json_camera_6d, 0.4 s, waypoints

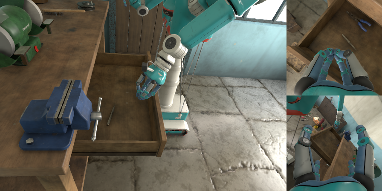R -100 -612 1025, 27 80 -54, -95 12 -30, 126, tips 0 -73 123, 72 0 123, 0 72 123, -72 0 123. L -9 0 652, -56 78 27, -82 -50 -26, 3, tips 0 8 124, 7 0 125, 0 -8 124, -8 0 124. Camera 609, 12 -73 -67
{"right": {"position": [-0.100, -0.612, 1.025], "rotation": [0.175, -0.592, -0.787, -0.947, 0.118, -0.299], "gripper": 0.126, "thumb": [0.000, -0.073, 0.123], "index": [0.072, 0.000, 0.123], "middle": [0.000, 0.072, 0.123], "ring": [-0.072, 0.000, 0.123]}, "left": {"position": [-0.009, 0.000, 0.652], "rotation": [0.069, 0.371, -0.926, -0.824, -0.503, -0.262], "gripper": 0.003, "thumb": [0.000, 0.008, 0.124], "index": [0.007, 0.000, 0.125], "middle": [0.000, -0.008, 0.124], "ring": [-0.008, 0.000, 0.124]}}

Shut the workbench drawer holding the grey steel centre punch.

{"right": {"position": [-0.100, -0.612, 1.025], "rotation": [0.176, -0.592, -0.787, -0.947, 0.117, -0.299], "gripper": 0.126, "thumb": [0.000, -0.073, 0.123], "index": [0.072, 0.000, 0.123], "middle": [0.000, 0.072, 0.123], "ring": [-0.072, 0.000, 0.123]}, "left": {"position": [0.117, 0.021, 0.657], "rotation": [-0.351, 0.380, -0.856, -0.683, -0.730, -0.044], "gripper": 0.000, "thumb": [0.000, 0.001, 0.121], "index": [-0.003, 0.000, 0.120], "middle": [0.000, 0.001, 0.120], "ring": [0.002, 0.000, 0.120]}}
